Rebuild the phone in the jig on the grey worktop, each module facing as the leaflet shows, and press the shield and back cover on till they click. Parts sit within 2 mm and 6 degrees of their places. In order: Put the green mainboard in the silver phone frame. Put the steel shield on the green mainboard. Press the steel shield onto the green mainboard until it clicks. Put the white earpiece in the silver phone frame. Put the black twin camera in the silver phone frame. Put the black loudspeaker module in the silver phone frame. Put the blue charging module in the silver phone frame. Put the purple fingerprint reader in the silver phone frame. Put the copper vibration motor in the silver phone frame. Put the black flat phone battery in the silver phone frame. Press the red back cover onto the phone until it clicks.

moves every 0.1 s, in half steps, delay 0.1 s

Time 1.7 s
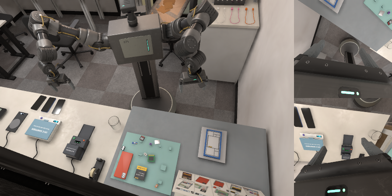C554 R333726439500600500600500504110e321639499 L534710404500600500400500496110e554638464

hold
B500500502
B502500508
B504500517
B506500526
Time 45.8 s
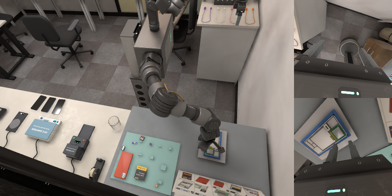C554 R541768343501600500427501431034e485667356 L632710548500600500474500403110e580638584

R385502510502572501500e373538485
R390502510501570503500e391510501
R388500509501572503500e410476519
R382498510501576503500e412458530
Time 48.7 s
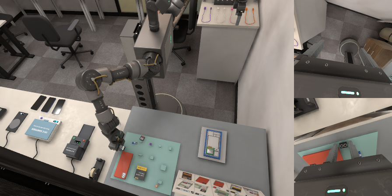C554 R421776355500600500533500594034e409658393 L632710548500600500474500403110e580638584

R500514500
R500516500
R500514500
R500510500
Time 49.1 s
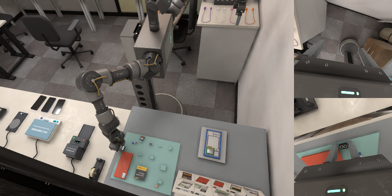C554 R421778354500600500533500594034e409660392 L632710548500600500474500403110e580638584

hold
hold
R502500501500500500487
hold
hold
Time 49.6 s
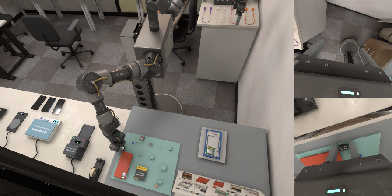C554 R421780354500600500533500594034e409661392 L632710548500600500474500403110e580638584

hold
hold
R500500500
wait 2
R500490500
R503480499
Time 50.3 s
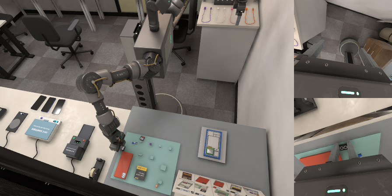C554 R422780354500600500533500594025e409661391 L632710548500600500474500403110e580638584

R514470500
R531464497
R552462494
R570464492
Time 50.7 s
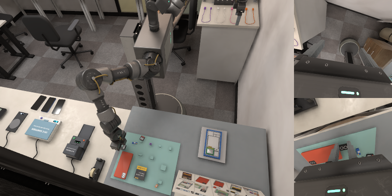C554 R426774354500600499533501594025e410657393 L631710548500600500474500403110e580638584

R592472489500498500500
R604482488
R614492488501498498500e542508451
R614498488e546516446
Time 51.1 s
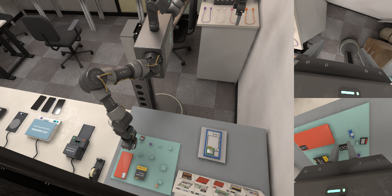C554 R447768351500600500532500595025e419653385 L632710548500600500474500403110e580638584

R615500486e551520443
R614500488500498500500e556522441
R617500487
R617500487500498500500
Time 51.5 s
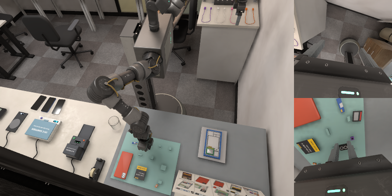C554 R470768348500600500531500595025e430658373 L631710548500600500474500403110e580638584

R615500486
R614502488
R614502488498498499500
R614500488
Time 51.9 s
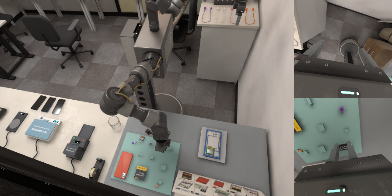C554 R490768346500600500531500595025e440664365 L632710548500600500474500403110e580638584

R607500488500498500500
R600500488500498500500
R586500490e561572466
R570498492e559538480
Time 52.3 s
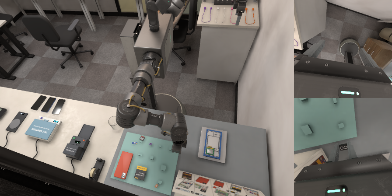C554 R513769343499600500529500596025e457681353 L632710548500600500474500403110e580638584

R560498492e560490492
R559498494e567458501
R572496493e587436510
R593498490e611434517
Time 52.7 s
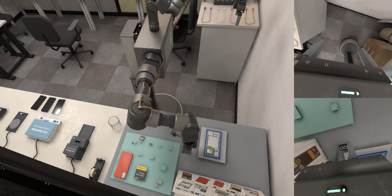C554 R523769341499600500530500596025e466678352 L631710548500600500474500403110e580638584

R612498488501498498500e628448521
R619500488
R612502488499498497500
R596510490499498497500
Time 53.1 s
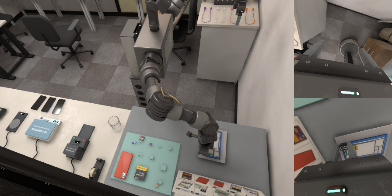C554 R548769339499600500529500596025e497668357 L632710548500600500474500403110e580638584

R573514491499498497500
R555516494
R535514495
R517514497
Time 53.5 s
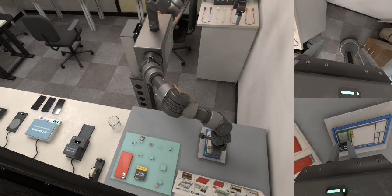C554 R560772337500600500528500596025e509671360 L632710548500600500474500403110e580638584

R503510499
hold
hold
R500500500
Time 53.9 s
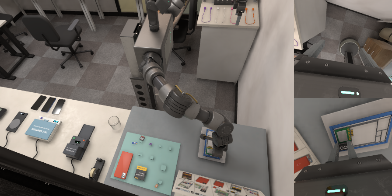C554 R560774337500600500528500596025e510672360 L632710548500600500474500403110e580638584

hold
hold
hold
R500500500
R500504500
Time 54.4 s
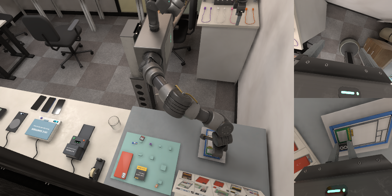C554 R560774337500600500528500596025e510672360 L632710548500600500474500403110e580638584

R500506500
R500506500
hold
hold
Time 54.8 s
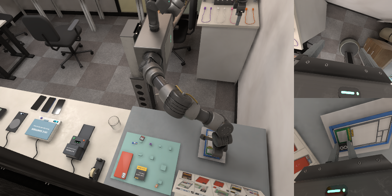C554 R560775337500600500528500596025e510672360 L632710548500600500474500403110e580638584

R500500500
R500500500500500500510
R500500500500500500505
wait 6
R500492500
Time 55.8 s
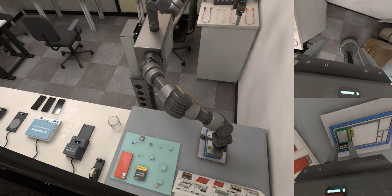C554 R560775337500600500528500596030e510672360 L632710548500600500474500403110e580638584

R497482501500498500500
R487476505500494500500
R472476510500490500506
R451478515500484500500
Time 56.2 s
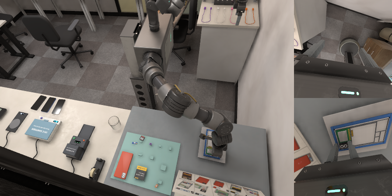C554 R559772338500600500525500597030e509671360 L632710548500600500474500403110e580638584

R433480517500478500500
R415486522500470500500
R401494525500464500500
R393500530500462500500
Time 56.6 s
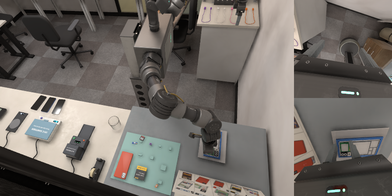C554 R545768341501600500508500600036e495667357 L632710548500600500474500403110e580638584

R392500531501462503500
R395500531501462503500
R399500528499462502500e393514501
R398500530500462500500e402496513
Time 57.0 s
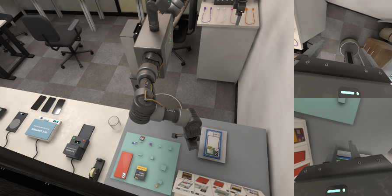C554 R524768348501600500482500598036e472669354 L632710548500600500474500403110e580638584

R393500530501462503500
R391498530501464503500
R392500531501464503500
R392498531500462500500
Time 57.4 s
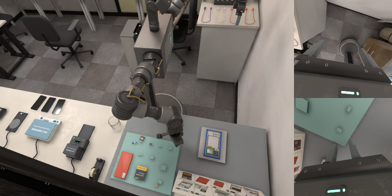C554 R500768355500600500454500589036e450663361 L632710548500600500474500403110e580638584

R393498530500462500500
R392498528500462500500
R393500530502462501500
R393504530502462501500
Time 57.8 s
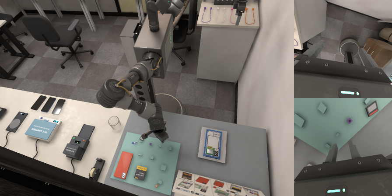C554 R479768361501600500432501573036e436654372 L631710548500600500474500403110e580638584

R396508529500462500500
R406516526499466502500
R419522523499472502500
R440526518502478501500
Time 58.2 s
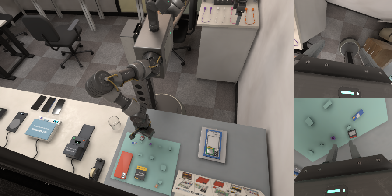C554 R461771366500600500418501557036e427652380 L631710548500600500474500403110e580638584

R456526511502484501500
R477522506
R492518502
hold
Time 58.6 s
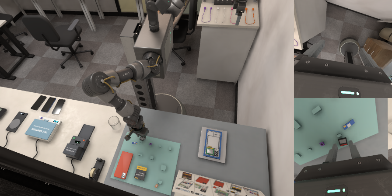C554 R454776368500600500413500549036e422655382 L631710548500600500474500403110e580638584

R500504500
hold
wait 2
R500506500500498500500
R500514500
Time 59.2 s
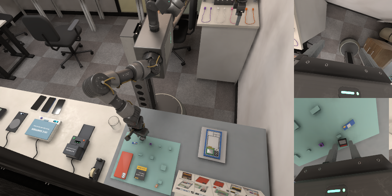C554 R454777368500600500413500549036e422655382 L632710548500600500474500403110e580638584

R500518500
R500516500
R500510500
hold
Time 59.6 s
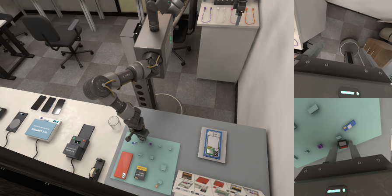C554 R454780368500600500413500548036e422658380 L632710548500600500474500403110e580638584

hold
R500500500498500499488
hold
R500500500500500500500
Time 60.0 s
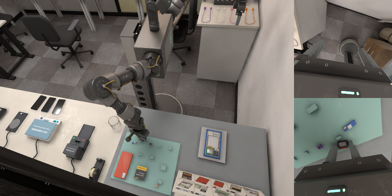C554 R454780368500600500413501549027e422658380 L632710548500600500474500403110e580638584

hold
hold
hold
R500490500
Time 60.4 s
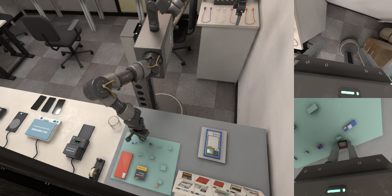C554 R454780368500600500413500549027e422658379 L632710548500600500474500403110e580638584

R502480501
R514468500
R532464502500498500500
R554462502
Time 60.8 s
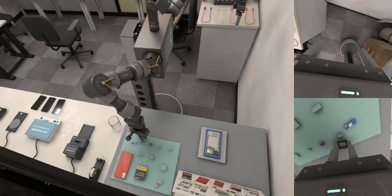C554 R457775368500600500412500548027e423654381 L631710548500600500474500403110e580638584

R572464500500496500500
R594472500500494500500
R609482499500492500500
R617492502500492500500
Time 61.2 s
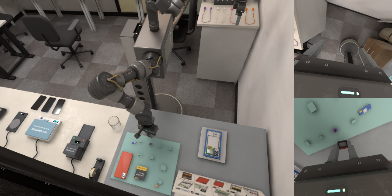C554 R471769368500600499411500545027e430652377 L631710548500600500474500403110e580638584

R618498500501494498500
R620500501501494498500
R620500501500492500500
R617500502498492499500
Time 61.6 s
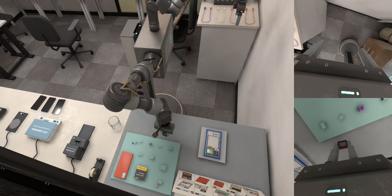C554 R495768368500600500409500541027e446658365 L632710548500600500474500403110e580638584

R615500500499492497500
R611498500499494497500
R607498499500494500500e600510483
R607498502500494500500e613476501
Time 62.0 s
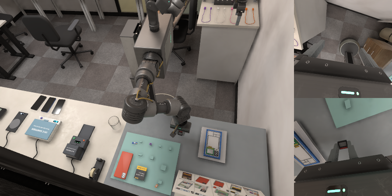C554 R520769368499600500407499537027e469669355 L631710547500600500474500403110e580638584

R614498502499492497500
R620498504499492497500
R621498502499492497500
R613504501499492497500
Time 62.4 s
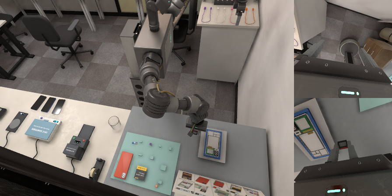C554 R540769368499600500405499533027e488664357 L632710548500600500474500403110e580638584

R598510501499492497500
R575516500
R555516501501496498500
R534516499
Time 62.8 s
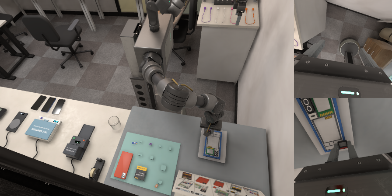C554 R558771368499600500404500529027e507663363 L632710548500600500474500403110e580638584

R514514500
R503510499
R500504500
hold
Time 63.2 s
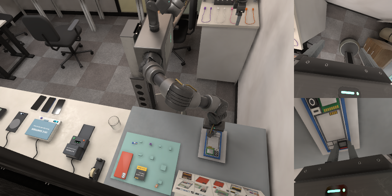C554 R561774368500600500404500528027e512665364 L632710548500600500474500403110e580638584

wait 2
R500504500
R500508500
R500510500
R500508500
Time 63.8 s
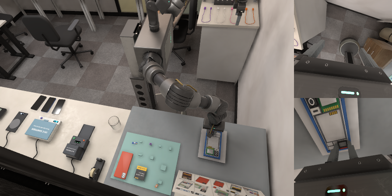C554 R561775368500600500404500528027e513666364 L632710548500600500474500403110e580638584

hold
R500502500
hold
R500500500498500499510
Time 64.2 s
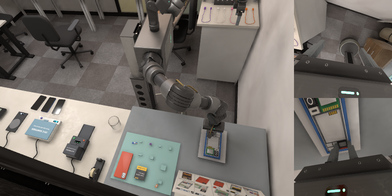C554 R561776368500600500404500528027e513666363 L632710548500600500474500403110e580638584

R500500500498500499505
hold
hold
hold
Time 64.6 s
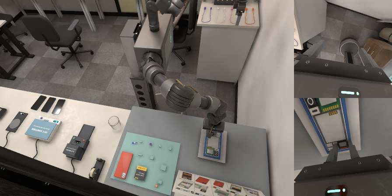C554 R561776368501600499404501528032e513666363 L632710548500600500474500403110e580638584

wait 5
R499490502
R497480501500498500500
R483474500500492500500
R463474497502486501488
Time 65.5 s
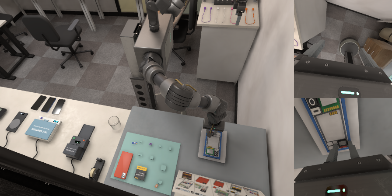C554 R561774368501600500404501527032e512665364 L632710548500600500474500403110e580638584

R438474495500476500500
R418476493500468500500
R395484492500456500500
R379492491499450502500
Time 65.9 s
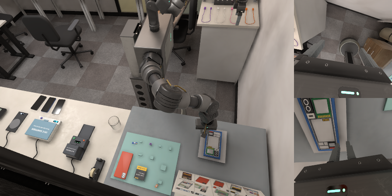C554 R548769367501600500400501509020e500661361 L632710548500600500474500403110e580638584

R373500492499448502500
R376500491499450502500
R379502493501450503500e383508498
R379502493501450503500e392482517
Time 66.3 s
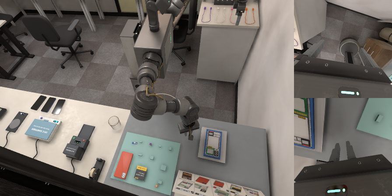C554 R523768365501600500403501474020e474665356 L632710548500600500474500403110e580638584

R376500491499448502500e398462533
R370498492499446502500
R369498491499446502500
R367500490501446503500
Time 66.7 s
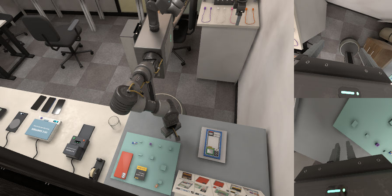C554 R498768364501600500420500441020e453660362 L632710548500600500474500403110e580638584

R367500490502446501500
R364500491502446501500
R367502493500446500500
R367506493499446502500
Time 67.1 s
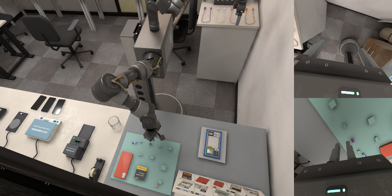C554 R468769362501600500451501413020e432651377 L632710548500600500474500403110e580638584

R377514492499450502500
R395520492500456500500
R417526495500464500500
R438528495499474502500
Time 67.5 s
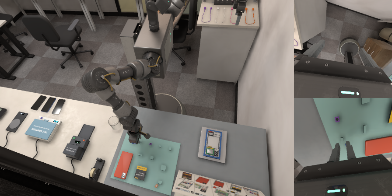C554 R448772361501600500477500403020e423650385 L631710548500600500474500403110e580638584

R463526497501484503500
R484520499
R497512501
hold
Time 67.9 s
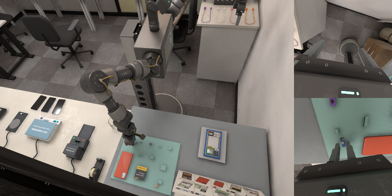C554 R442777361500600501487501401020e419653385 L632710548500600500474500403110e580638584

hold
hold
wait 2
R500506500
R500514500
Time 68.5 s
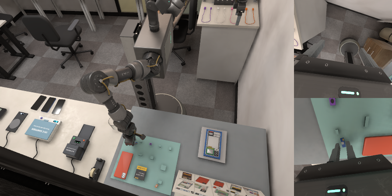C554 R442777361500600500487500401020e419654385 L632710548500600500474500403110e580638584

R500516500
R500514500
R500510500
hold
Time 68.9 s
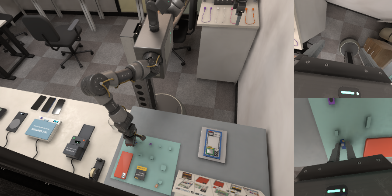C554 R442780361500600501487501401020e419656383 L632710548500600500474500403110e580638584

hold
R500500500498500499489
hold
hold
hold
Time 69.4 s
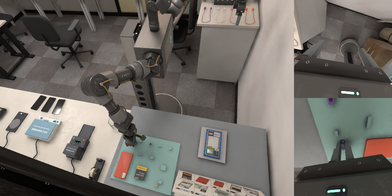C554 R442780361500600500487500401011e419657383 L632710548500600500474500403110e580638584

hold
R500500500500500500497
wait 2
R500490500
R502478501
R515468503
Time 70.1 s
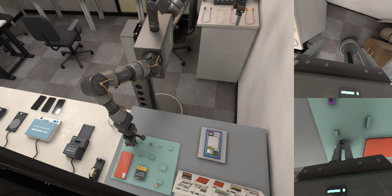C554 R442779361500600500487500401011e419656383 L631710548500600500474500403110e580638584

R531464504500502500500
R553462504
R570462504500502500500
R592470504502504501500
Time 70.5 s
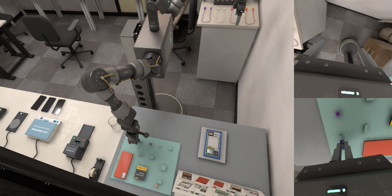C554 R449772361500600500486500401011e422651385 L631710548500600500474500403110e580638584

R608482505
R615492508500504500500
R615498508
R615500508500504500500
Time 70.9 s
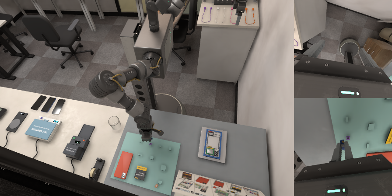C554 R470768362500600500483500401011e433650377 L632710548500600500474500403110e580638584

R615500508501504498500
R615500508501504498500
R618500507498504499500
R616500506498504499500
